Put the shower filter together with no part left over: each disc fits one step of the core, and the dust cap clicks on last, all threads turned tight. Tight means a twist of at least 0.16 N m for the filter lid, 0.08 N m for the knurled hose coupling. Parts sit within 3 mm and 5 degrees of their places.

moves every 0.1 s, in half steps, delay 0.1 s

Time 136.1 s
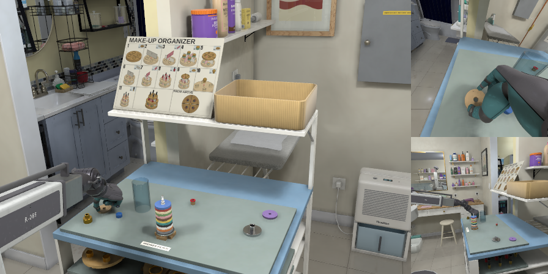C520 R403687580469591529571502571018t516518622i516570623m507533580r492529572l484531562e398637519

R502474500t503514497i501490499m500499496r500499496
R504456498t503512497i500494499m500499496r500499496l501500498
R514436493500500502500m500499496r500500496l500501498
R527418482498500502500t502511498i501491499m500500497
R544418469498500504500t502510498r500500497
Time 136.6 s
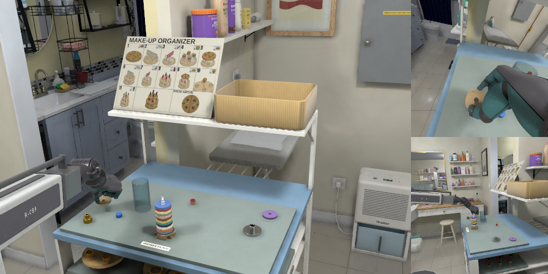C520 R404676579469591529571502571018t516518622i515571623m507531574r492528566l483530557e398629518

R560430458498500504500t501511498i501489498m500501498r500501497
R573448450498500504500t501514497i501486497m500501498
R581464445496500504500t501517496i501484497
R585472441496500504500t502520495i502483496
R587476441498500504500t503522494i503480496
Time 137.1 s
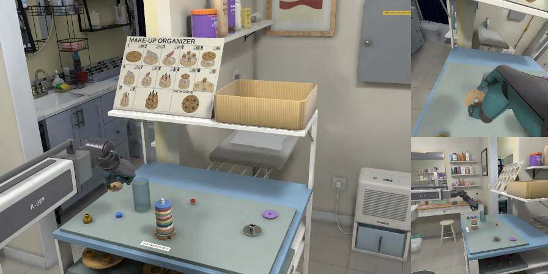C520 R420658568466590527571506570018t516518622i515570623m507532570r492529564l483531556e412613508

R587476441498502504500t503524493i504478495
R587476441496502504500t503525493i503478495
R585476441496500504500
R585476441496500504500
R585478443t503523494i502482496
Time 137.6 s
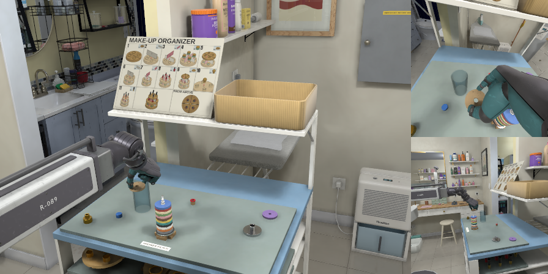C520 R443651551462589525571510570018t516517622i516569623m507532570r492529564l483531556e432607495

R583480445496502502500t503525493i502479495
R569494452
R546518469498500502500t503525492
R523526487
Rt503522494i503483496
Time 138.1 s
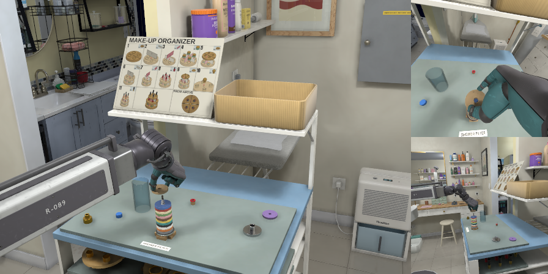C520 R461648538460589524571514569018t516517622i515569623m507532570r492529564l483531556e448604485

R502506500t502519495i502485497
Rt501511498i501493499
hold
R500506504i501492499
R500512506
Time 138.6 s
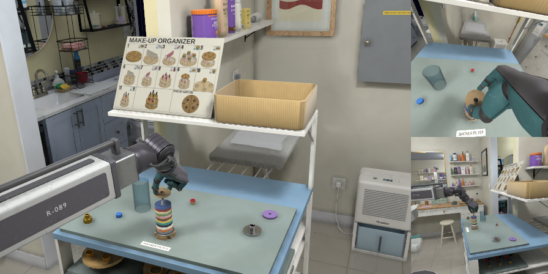C520 R463650538460589523571514569018t517518622i515571623m507532570r492529564l483531556e449605485

R500520504
R500526502
R500528502
R500526502
R502524500
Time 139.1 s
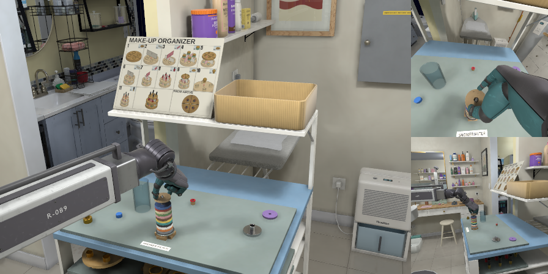C520 R462655538460589523571514569018t517518622i515571623m507532570r492529564l483531556e449609486

R502524500
R502518500
hold
hold
R500504502t500508498i501493499
Rt500503500i500498500r500500499
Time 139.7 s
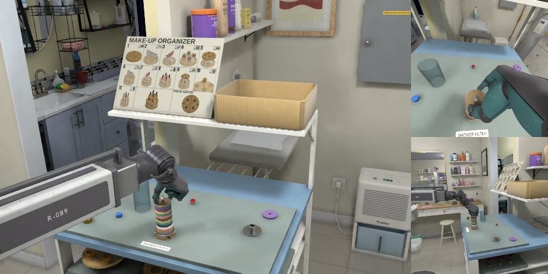C520 R462658538460589523571514569018t517518622i515571623m507532570r492529564l483531556e449612485

Rt500499500i500501500r500500499
Rr499500500
Rt500499500i500501500r499500500
Rt500498500i500501500r500500499
Rt500496500i500503500r500500499
Rt500493500i500508500m500500504r500500503l500499504
Rt499492500i500511500m500501507r500501506l500500505
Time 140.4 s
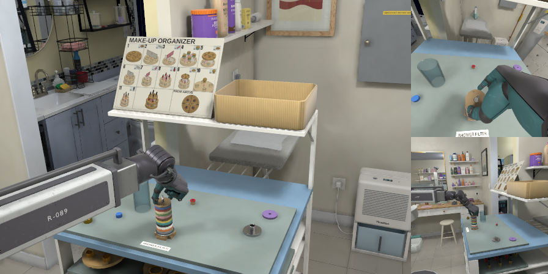C520 R462658538460589523571514569023t517515622i515574623m507532570r492529564l483531556e448612486

Rt498494500i500510500m500502511l500501509
Rt498498500m499502511r499502509l500501505
Rm499503508l500500506
R506502500m499502505r499500505l500500505
R525494490500502500500r500501503l500501506
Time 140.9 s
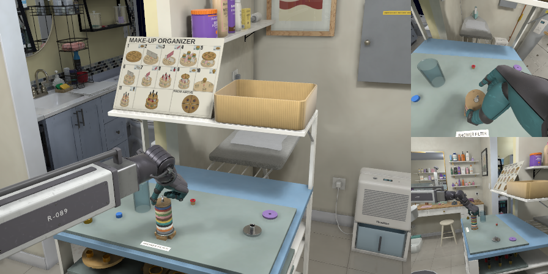C520 R462658538460589523571514569036t515509622i515586623m506535584r491531576l482531566e448612486

R551488483500506500500m500501502l500501502
R580496491502512498500l500501502
R599510508502516496500
R607524522502518496500
R606530530502518496500
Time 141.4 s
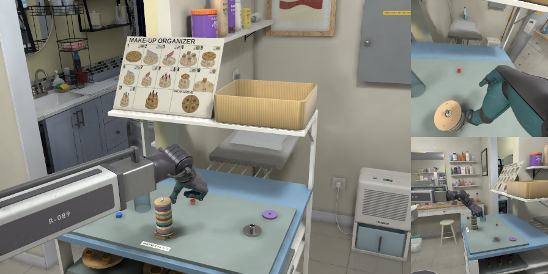C520 R481658538464589528577512562037t515509622i515586623m506536586r491532578l482532570e460612485

R604534534502518496500
R602536534502518494500
R602534534502520494500
R602534534502520494500
R602536534500520494500
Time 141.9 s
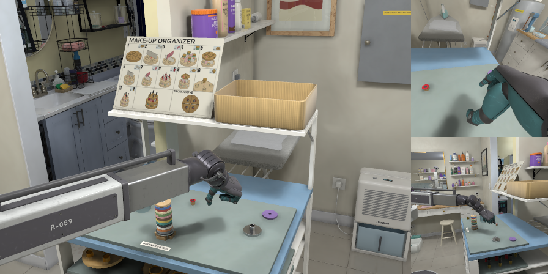C520 R509666547472590535587508549037t515509622i515586623m506536586r491532578l482532570e480619495

R602534536500520494500
R602534536502520494500
R600536534502518494500
R598538532502518494500
R592540533500518494500
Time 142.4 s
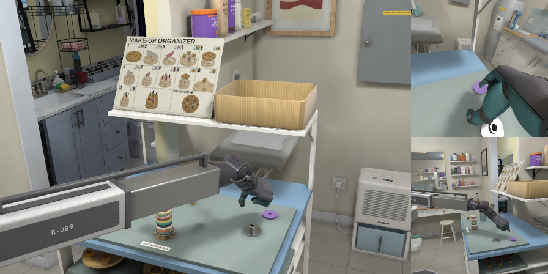C520 R536675556482590539594504534037t515509622i515586623m506536586r491532578l482532570e499627506

R568540524500514496500
R541536516500510496500
R518524507
hold
R500502502
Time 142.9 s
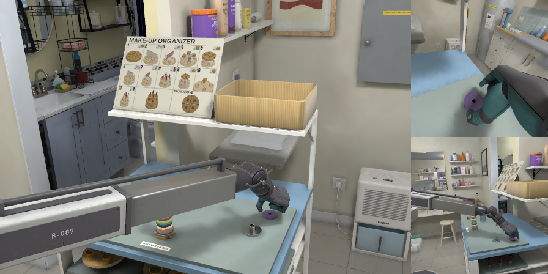C520 R549683561488591540597502525037t515509622i515586623m506536586r491532578l482532570e511635514

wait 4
R498502500
hold
hold
hold
R496514500
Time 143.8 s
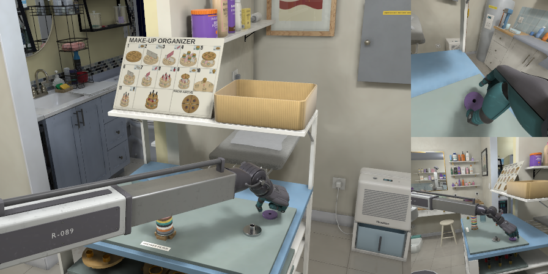C520 R549682561488591540597502525037t515509622i515586623m506536586r491532578l482532570e510635514

R490526501
R492532502
R498528500
R500518500
hold
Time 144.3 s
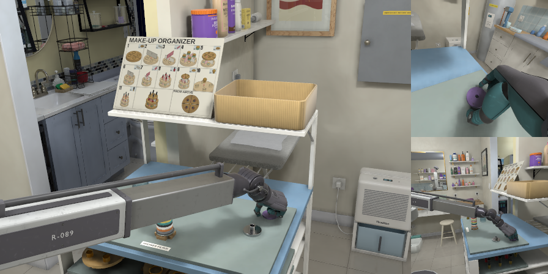C520 R548688561488591540597502525037t515509622i515586623m506536586r491532578l482532570e509640514

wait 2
Rt500503500i500496500
Rt500504500i500494500
hold
Ri500494500
Ri500494500
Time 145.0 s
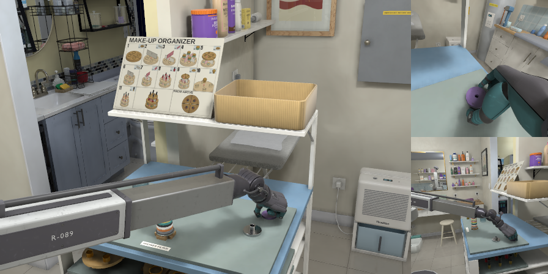C520 R548688561488591540597502525034t516509622i515580623m506536586r491532578l482532570e509640514

Rt499504500i499494500
Rt499506500i499495500
hold
Rt499503499i500499500
Rt500512498i501491499m500499499r500499498l500500499
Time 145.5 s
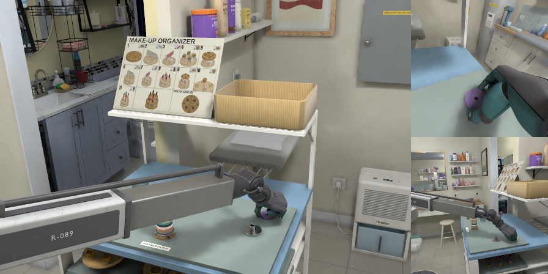C520 R547688561488591540597502525029t515511623i515575623m506536586r491532578l482532570e509640514

Rt501521496i503481497m500498496r500499496l501499497
Rt501526494i503474494l502499496
R502504502m500498496r500499496l502499496
R502500502t501525494i504474494m500498496r500499496l501500496
R500500502i504477495m500498496r500499496l501499496
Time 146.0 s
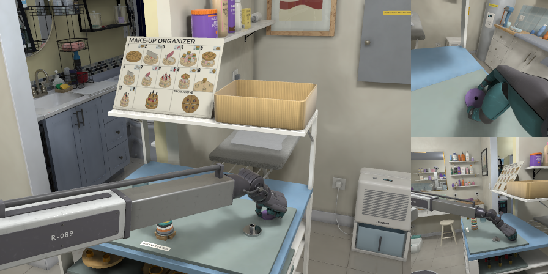C520 R548687561488591541597502525020t517518621i515571623m506535583r492531575l483531566e509640514

R500496502m500499496r500499496l501499496
R500492500t501523494i502479495m501499496r500499496l501500496
R500486500t502520495i501484496m501499496r500499496
R486480497500498500500t502513497i500492498m500499496r500499496l500500498
R459476490500494502500t502510498i500494499m500499496r500499496l500500498
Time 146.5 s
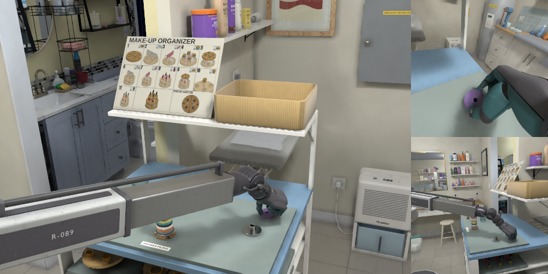C520 R548685561488591540597502525019t515516622i516569623m507532576r492529569l484530559e509637514

R433470482500488504500m500500496r500500496
R415462477500484504500t501512498i501490499l500501499
R406456475500484504500t501514497i502487498m500501498r500500497
R400456476500482506500t501516496i502484497m500501498r500500497
R400458476498482506500t501519495i502482496
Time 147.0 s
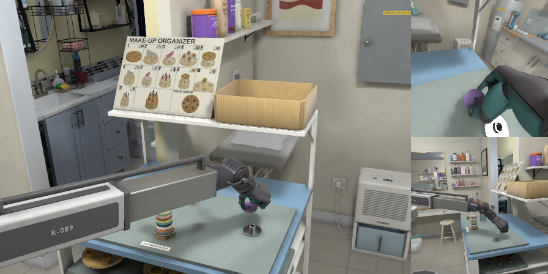C520 R530675556482590539594504535019t517517622i515571623m507532571r492529565l483531556e495628507

R402456476498482506500t502522494i503480495
R400458476498482506500t502523494i503479495
R402458476498480506500
R400458476498480506500
R402456476498482504500
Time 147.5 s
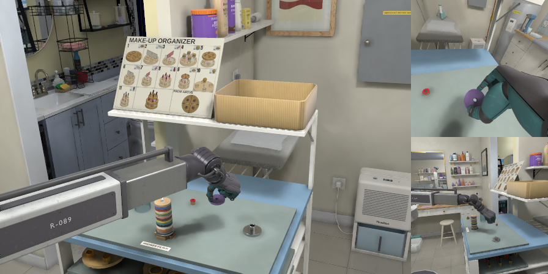C520 R503663548472590534587508549019t517517622i516569623m507533570r492528564l483531556e476617497

R402456476498482504500
R402458476498482506500
R403458478498482506500
R403460478498482506500
R417476481498484506500
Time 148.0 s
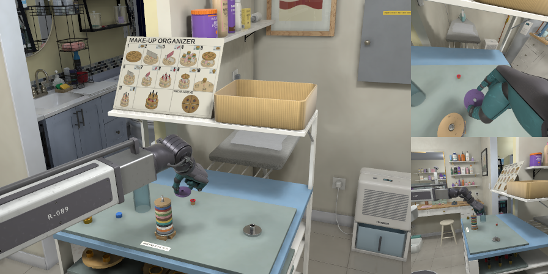C520 R476651541465589528577511562019t517517622i516569623m507533570r492528564l483531556e457606489

R443504487498488504500
R472520494
R490514499t503520495i502484497
R500504500500498502500t502513497i501492499
Rt501510498i500494499
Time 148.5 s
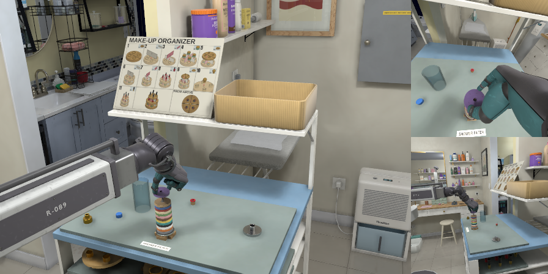C520 R462649538460589524572514568019t517517622i516569623m507533570r492528564l483531556e448605485

hold
R502506502t500509498
R504510502t500512498i501488499
R506516500
R504522500
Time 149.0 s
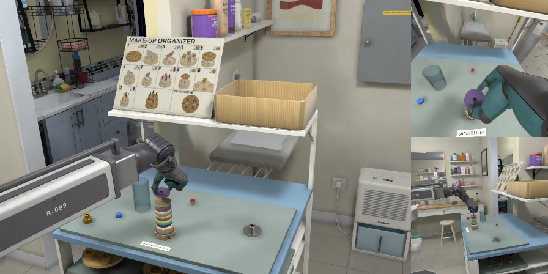C520 R463650538460588523571514569019t518517622i515571623m507533570r492528564l483531556e449606485

R502524502
R500522502
R502518500t500514497i501491498
R502518500
R502516500
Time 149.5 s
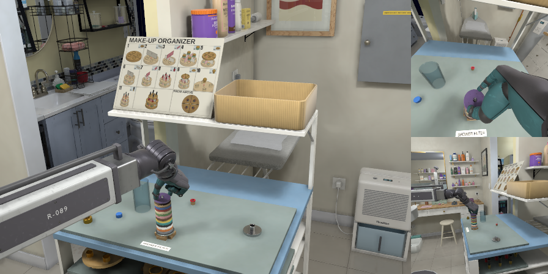C520 R463655538460588524571514569019t517516622i515569623m507533570r492528564l483531556e449609485

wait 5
R502504502
hold
R502504500
hold
hold
Rt501510498i501492499
Rt500503500i500497500r500500499
Rt500499500i500501500r500500499l499500500
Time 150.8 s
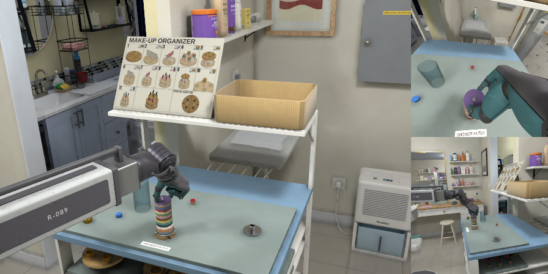C520 R463656537460588523571514569019t517517622i515570623m507533570r492528564l483531556e449611485

Rr499500500l500500499
Rt500499500i500501500r499500500l501500500
Rt500498500i500501500r501500500l501500500
Rt500496500i500503500r501500500
Rt499494500i500509500m500500504r500500503l500500502
Rt499492500i500512500m500501505r499499505l500500509
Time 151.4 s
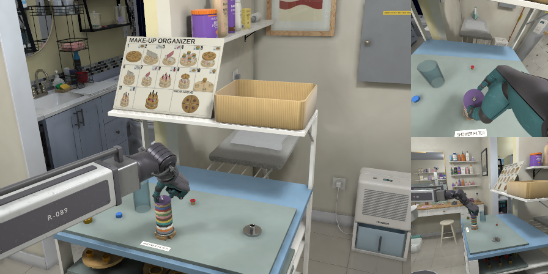C520 R463656537460588523571514569022t517515622i515573623m507533570r493528564l483531555e449611485

Rt498495500i500510500m499502511r499502509l500499509
Rt498498500i500506500m499502511r499501506l499501507
Rt499501500m499502510r500501504l500500503
R502500502m500501505r500501503l500501502
R500484502498500496500m500501503r500501503l500501502
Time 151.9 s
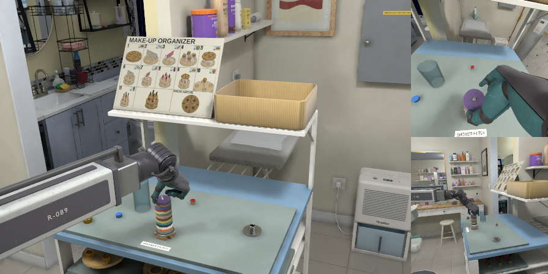C520 R463656537460588523571514569036t515508622i515586623m506535583r491529574l482531565e449611485

R500466502496500492500m500501502r500502503l500501506
R498464502491498482500l500501505
R498474502487496475500l500501502
R498478502484496473500l500501501
R498480504484498473500
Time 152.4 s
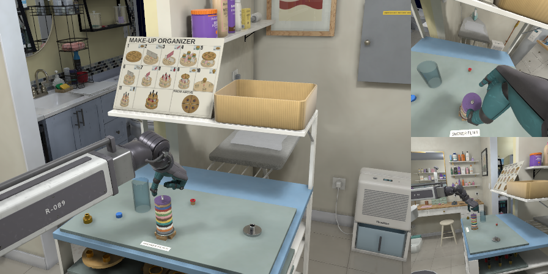C520 R463649537471594517571510569036t515509622i515586623m506536587r492532578l482532570e445603487

R498484504489500477500
R498492502491500484500l500500501
R500498502496498492500
hold
R502502500500500500500
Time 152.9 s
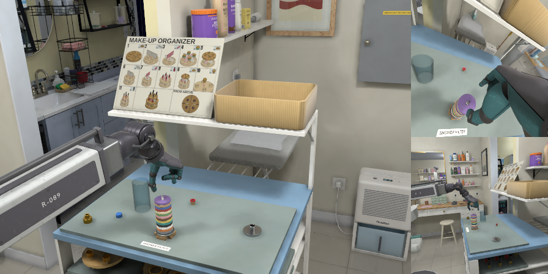C520 R463645538488599508572504570036t515509622i515586623m506536587r492532578l482532570e438599491

hold
hold
Rt500498500i501503500m500502504
Rt500492501i502509499m499511519
Rt500486500i505514497m498538533
Rt500484500i507514497m500556531
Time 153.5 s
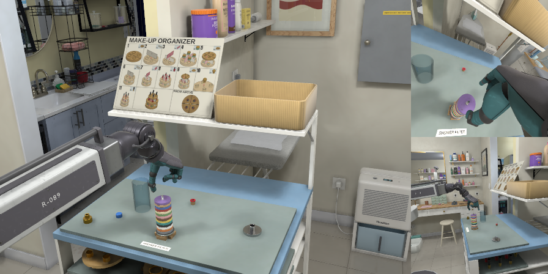C520 R463645537488599508572503570047t515504623i517592622m505542599r492532578l482532570e438599491

Rt500488499m502551517
Ri504504499m501534503
Rm501517499
hold
R500502504t500502500i500499501m500499500
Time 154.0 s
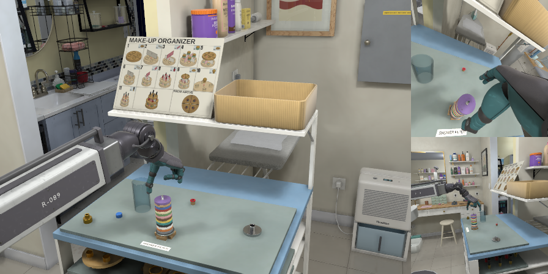C520 R463645537488599508572503570093t515490622i524603619m507604623r492532578l482532570e438599491

R491494519498502498500t500506500i500495502m500493500
R480488537498502496500t500509500i500492502m500490500
R465498560498502494500t500510500i500491503m500491500
R454514577496502494500t500504501i500498501m500499500
R449526585496504494500t500515501i499492502m500493500r500499497l501499498
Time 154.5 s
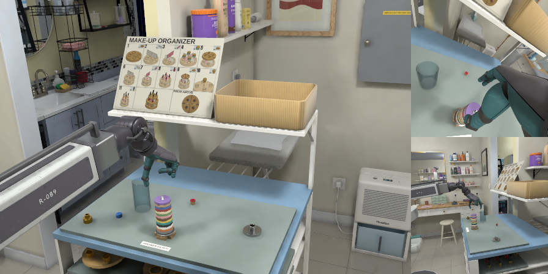C520 R457644547491599506573502568079t515500622i524594622m507594623r492532578l482532570e433597498

R449528587496504494500t500502500i500498501m500498500r499500500l500500501
R449530585496504494500t500503500m500498500r499500500l500500501
R449532583496502494500t500496499r500500501
R453534581498502494500
R456536575498502494500
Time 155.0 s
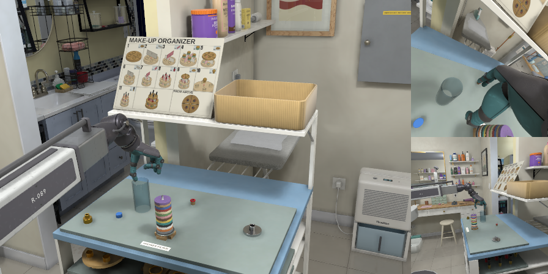C520 R443651569497600501575501566072t515505622i524592622m507592623r491531578l482532570e420602521

R467536554498502496500
R482532531498502496500
R495520512
hold
hold
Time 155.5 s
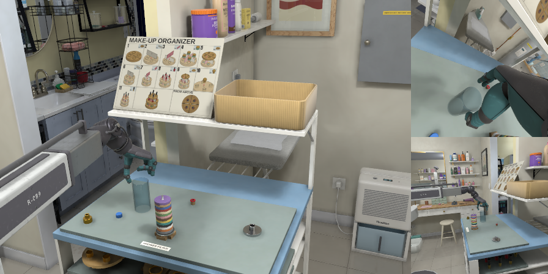C520 R436658580500600500576500565073t515503622i524592622m507592623r492531578l482532570e412609534

hold
hold
R500520500
R496534500
R498538500
R500532500
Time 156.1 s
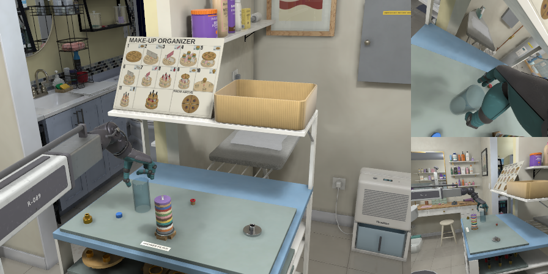C520 R435662579500600500576500565073t515503622i524592622m507592623r492531578l482532570e411612534

R502520500
hold
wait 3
Rt500502500i500498501m500499500
Rt500505500i500495501m500496500
R502504500
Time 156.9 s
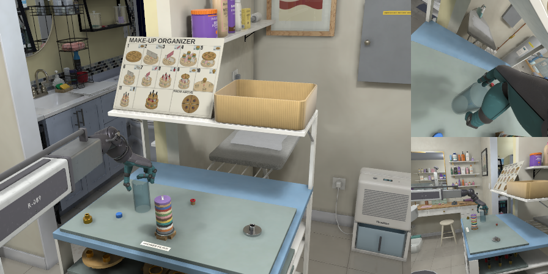C520 R435665579500600500576500565072t515504622i524591623m507591623r492531578l482532570e411615534

Rt500504500i500496500m500496500
Rm500495500
Rt500502500i500497500m500495500
Rt500502500i500495500m500495500
Rt500503500i500495500m500495500
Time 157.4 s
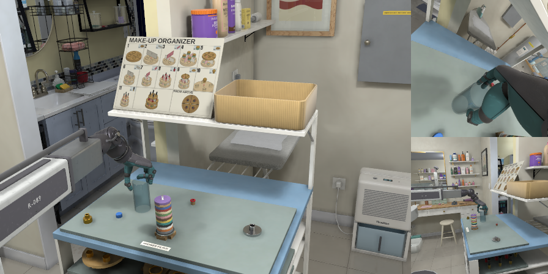C520 R435666579500600500576500565059t515510622i524585623m507584623r492531578l482532570e411615534

Rt500503500i500496500m500494500
Rt500499500i499500500m500494500
Rt500503500i500498500m500498499r500500499
Rt500511499i500496500m500496499r500499496l501500497
Rt500517498i500493500m500494498l502499496
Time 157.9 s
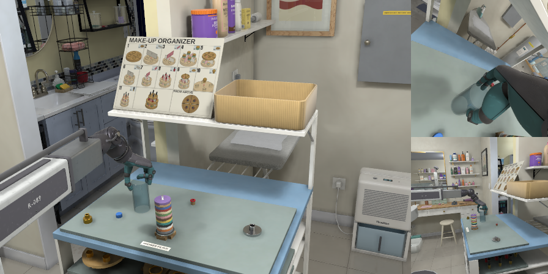C520 R435666579500600500576500565055t516510622i524581623m506580623r492531578l482532570e411615534

Ri499493500m500492499r500499496
R502502500t501516497i499490499m500490498r500499496l502499496
R502500500r500499496l501499496
R502496500r500499496l501499496
R502492500i499491500r500499496l501500496
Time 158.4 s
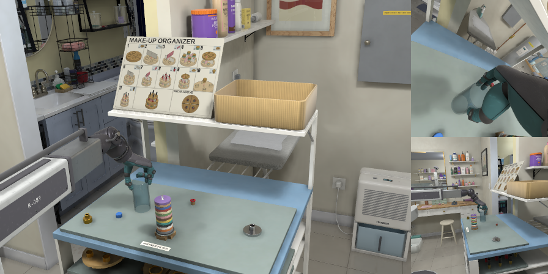C520 R435665579500600500576500565052t516512622i524580623m507580623r492530572l483530563e411615534

R502490500r500499496l501500497
R502488500r500499496l501500497
R502482500r500499496l500500498
R504464498
R506444494r500500496l500501499
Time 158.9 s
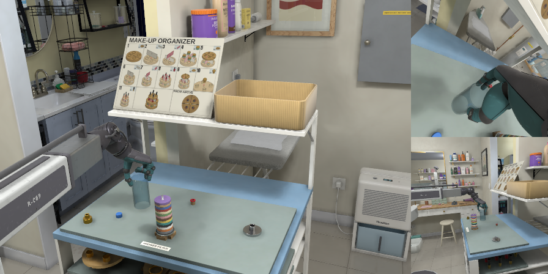C520 R435661579500600500576500565052t516513622i524580623m507580623r492528567l483530558e411612534

R511426481
R520414469500502502500
R531418450
R540430434500502500500
R545446421500502500500
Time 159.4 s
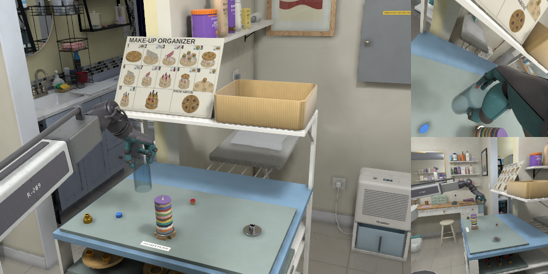C520 R441640571500600500577500564052t516513622i524580623m507580623r492528565l483531557e415595528

R549456417500504500500
R551464415
R551464415
R549466415498502500500
R547472419498504500500
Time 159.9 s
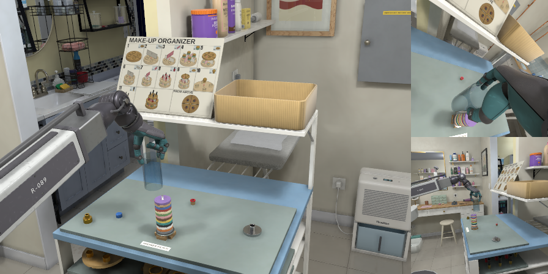C520 R454627548500600501578500563052t516513622i524580623m507580623r492528565l483531557e424585507

R537492442
R524512465
R511514485
R504508496
hold
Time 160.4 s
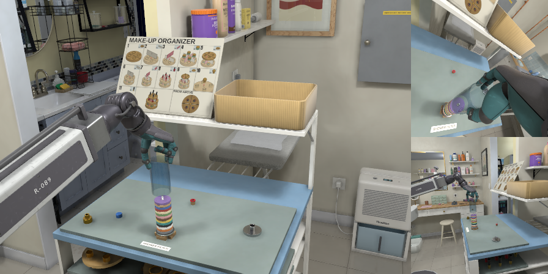C520 R460626537500600500579500561052t516513622i524580623m507580623r492528565l483531557e429583495

hold
R504508504
R506514506
R506520506
R504520502
R502520500
